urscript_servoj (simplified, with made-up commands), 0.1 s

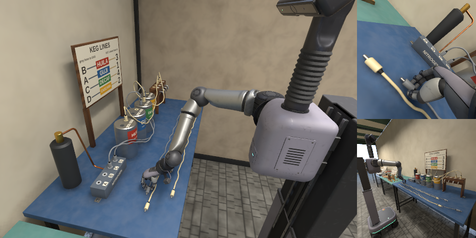R joints 86 29 44 97 19 44 -58, 501 -66 13, 3 9 -100, 100 -1 3, 10, tips 12 28 105, 20 52 105, 5 49 106, -9 34 55. Torso joints 809. Base. Camera 285 535 726, 14 -86 -48, -98 -19 5
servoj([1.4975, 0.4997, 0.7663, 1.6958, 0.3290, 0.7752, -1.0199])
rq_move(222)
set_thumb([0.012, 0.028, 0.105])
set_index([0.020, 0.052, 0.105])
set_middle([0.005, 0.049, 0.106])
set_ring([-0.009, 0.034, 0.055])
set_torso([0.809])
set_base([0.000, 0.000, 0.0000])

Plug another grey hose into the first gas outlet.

rq_move(255)
set_thumb([0.014, 0.046, 0.099])
set_index([0.019, 0.044, 0.103])
set_middle([0.004, 0.042, 0.102])
set_ring([-0.009, 0.034, 0.053])
